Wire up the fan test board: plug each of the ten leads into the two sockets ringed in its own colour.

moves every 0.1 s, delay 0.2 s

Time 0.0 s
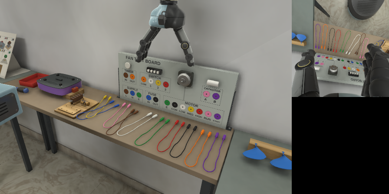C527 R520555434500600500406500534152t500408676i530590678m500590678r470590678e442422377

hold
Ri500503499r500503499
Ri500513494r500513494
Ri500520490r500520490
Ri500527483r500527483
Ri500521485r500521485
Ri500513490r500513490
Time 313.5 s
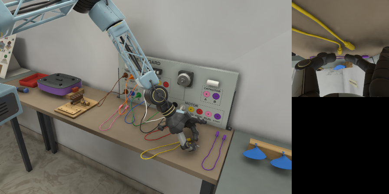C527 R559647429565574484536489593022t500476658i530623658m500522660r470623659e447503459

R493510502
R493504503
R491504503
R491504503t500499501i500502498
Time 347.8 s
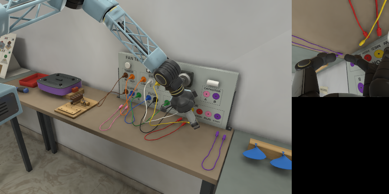C527 R559632447551586505497496600022t500476658i530625656m500521660r470625657e437499464

R501507496498513503500e488532514
R499509499497514504500e479548520
R495514501497515505500e479556519
R493518503496516505500
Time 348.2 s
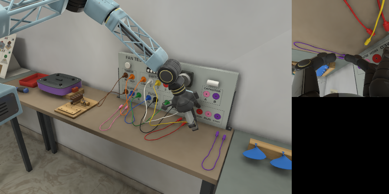C527 R560634445547588494516499599022t500476658i530624657m500521660r470625657e436504466

R492520503497514505500
R493519504497511504500
R496517501499507503500
R499514498
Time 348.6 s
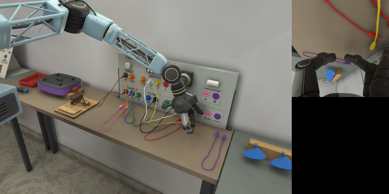C527 R557641446538590480535506593022t500476658i530624657m500521660r470625657e429525471

R501507491
R501502485
R500499482
R501499481
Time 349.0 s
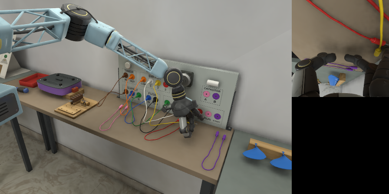C527 R556647445534591477541508591022t500476658i530625657m500521660r470625657e430531471

R501499479499500500500
R501500478
R500500476
R500500476
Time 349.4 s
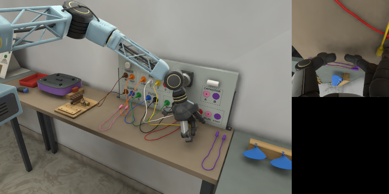C527 R557646437534591477541508591022t500476658i530625657m500521660r470625657e432528470

R499500475
R498500475
R498499474
R497499476e511489494
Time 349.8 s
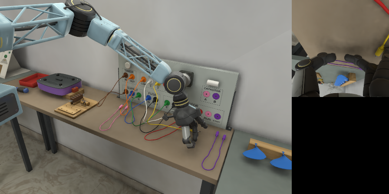C527 R557646428534591477541508591022t500476658i530625657m500521660r470625657e436526468

R496500477
R496499479
R496496481500500499500
R498491488501500498500
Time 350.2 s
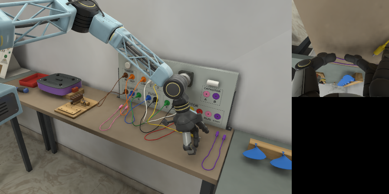C527 R556646418534591477541508591022t500476658i530625657m500521660r470625657e440521466

R500485500501500496500
R502481515501500493500
R501483531501499489500
R500486541501498485500
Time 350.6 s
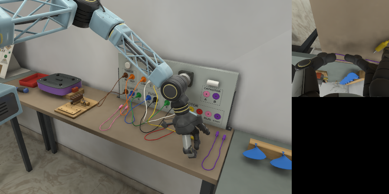C527 R555643413537590478541505591022t500476658i530625657m500521660r470625657e441516465

R500488547502498483500
R500489546502499483500e460512517
R500492538501499486500e462522516
R499495527501499490500e470520512
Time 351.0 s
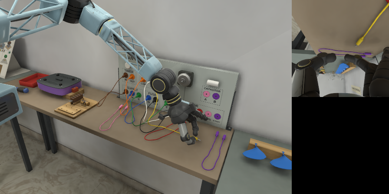C527 R556637428554582481539496592022t500476658i530625657m500521660r470625657e428513470

R500497513e484511506
R500499504500500498500e495505502
Re498504501
hold
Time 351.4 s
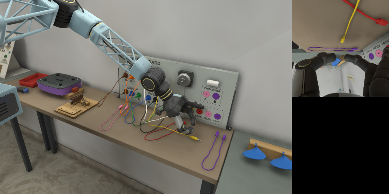C527 R556634439565574483538488592022t500476658i530625657m500521660r470625657e417519475

hold
R503511504
R505522508
R505528509500499501500
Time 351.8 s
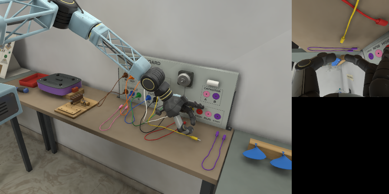C527 R556634440565574482538489592022t500476658i530625657m500521660r470625657e416520475

R505526509e510519498
R502522506e506519499
R501518503e504514499
R500514501e501513500
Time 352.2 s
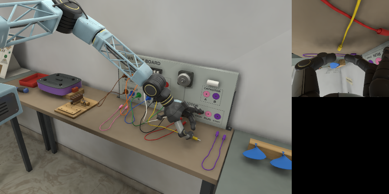C527 R558645443565574483537489592022t500476658i530625657m500521660r470625657e421527474

R500513500e501511500
Re500506500
R500505500t500500501
Rt500502502m500496500
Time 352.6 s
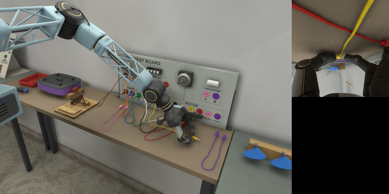C527 R558650443565574483537489592022t500476657i530625657m500521660r470625657e422530474

Rt500503502m500495500
Rm500495500
R500504502t500503501m500495500
Rm500495500
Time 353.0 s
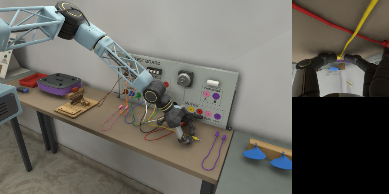C527 R558650443565574483537489592016t500479657i530625657m500519660r470625657e422530474

Rt500502501m500495500
Rt500503501m500495500
Rt500503501m500495500
Rt500502499i500499501m500494496r500499501
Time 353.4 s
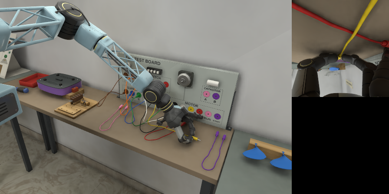C527 R558650443565574483537489592008t500482657i530625657m500513660r470625657e422530474

Rt500509495i500494505m500483488r500496503
Rt500515490i500493506m500474480r500493506
Rt500518489i500493506m500471478r500493506
R500501501t500520488i500492506m500470477r500492506
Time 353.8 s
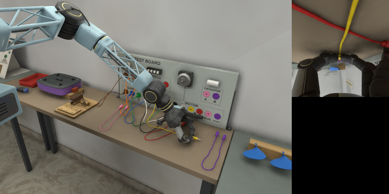C527 R558650443565574483537489592005t500482657i530624657m500511660r470623658e422530474

R499496500r500492506
R499489497i500492506m500470478r500492506e498492502
R497483493i500492506r500492505e496489503
R496480492t500518488i500492505m500471479r500493505e493489502
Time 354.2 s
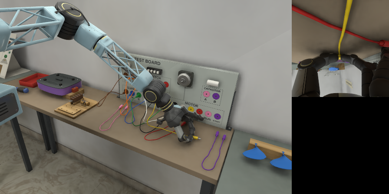C527 R558649444565574484537488592005t500483658i530618662m500511660r470613667e421529474

R496481493t500515490i500492505m500476483r500494504e492488502
R497486494t500512492i500492505m500480487r500493504e496493501
Rt500509494i500492505m500485490r500499501e499495500
Ri500492505
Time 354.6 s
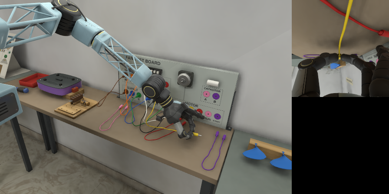C527 R557642441565574483537489592004t500483658i530609668m500511661r470606672e418526475

Ri500491504r500501499
Ri500492504m500485491r500502499
R498498498500498501500e491509503
R498494497501494500500r500500499
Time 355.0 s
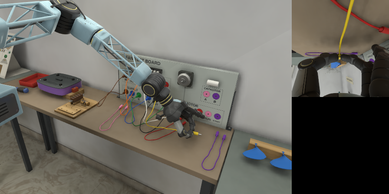C527 R556641440565574483537489592005t500483658i530599674m500511661r470604673e418525475

R497491497502490500500r500502499
R497488497503486499500t500510494m500484490
R498485495503483499500t500512493m500481488
R498484495503482499500t500514491m500478485e489538499
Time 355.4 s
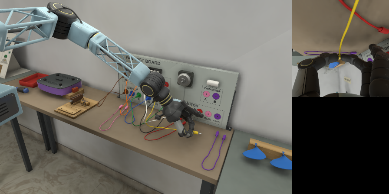C527 R556638440566575489530488595005t500483658i530594677m500511661r470603674e412532477

R497484496503482499500t500516490m500475483e496531497
R497487498503482500500t500518488m500473480e503524496
R497489499503481500500t500520486m500470477e509520495
R498492501504481500500e514518494
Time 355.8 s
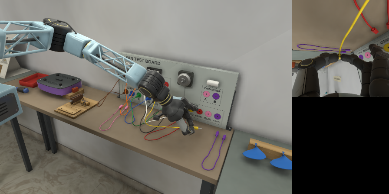C527 R555632438567574508506484598005t500483658i530594677m500511661r470606672e407546477

R498495503504481500500
R498498506503482501500
R498499508503482501500
R498502510504481502500e524510491
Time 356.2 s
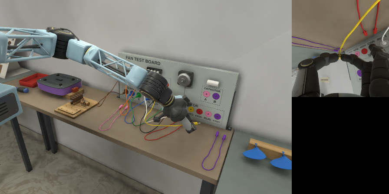C527 R553628440562573528480480596004t500483658i530594677m500511661r470606672e411554475

R498504511504481502500e524512490
R498506512503482502500
R498507514503482502500
R499508515503482502500
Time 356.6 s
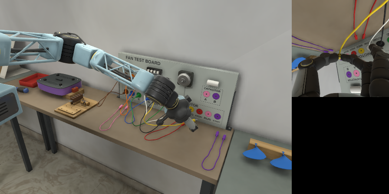C527 R552628444551573546457476587004t500483658i530594677m500511661r470606672e419558472

R500509516503481502500
R499509517503481502500e525511487
R499509518503481503500e523511487
R500508519503482503500e524510486
